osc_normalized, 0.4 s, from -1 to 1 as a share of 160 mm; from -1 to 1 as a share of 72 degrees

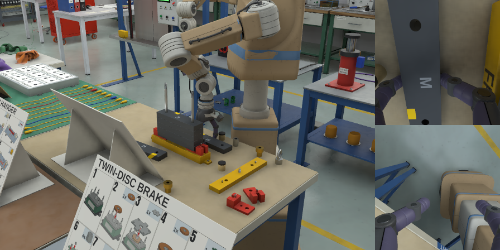R 303 -348 946, 0 0 -100, -100 0 0, 64, tips 0 -19 146, 0 62 147. L 206 163 816, 0 0 -100, 67 74 0, 43, tips 0 9 145, 0 -51 146. Base. Camera 181 1571 1510, 6 -91 -40, -100 -6 -1

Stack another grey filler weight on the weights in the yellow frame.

[0.002, 0.003, 0.000, 0.000, 0.000, 0.000, -0.02, 0.000, 0.000, 0.000, 0.000, 0.000, 0.000, 0.015, -0.004, 0.301, 0.000, 0.000, 0.000, 0.55, 0.000, 0.000, 0.000, 0.000, 0.000, 0.000, 0.000, 0.000, 0.000]
